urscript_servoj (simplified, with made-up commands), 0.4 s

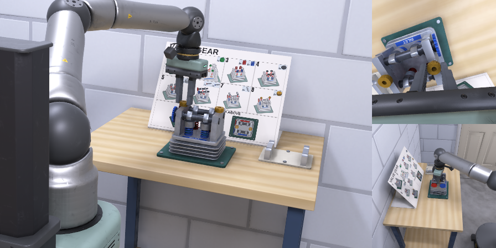R joints -32 62 -78 77 61 85 152, 642 -67 155, 0 0 -100, 23 97 0, 24. Torso joints 518. Camera -808 -461 545, 92 24 -29, 28 -96 8
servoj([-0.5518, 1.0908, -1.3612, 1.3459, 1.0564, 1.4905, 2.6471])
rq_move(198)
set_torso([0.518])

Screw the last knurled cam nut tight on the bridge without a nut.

servoj([-0.5579, 1.1224, -1.4054, 1.3452, 1.0972, 1.5203, 2.9816])
rq_move(255)
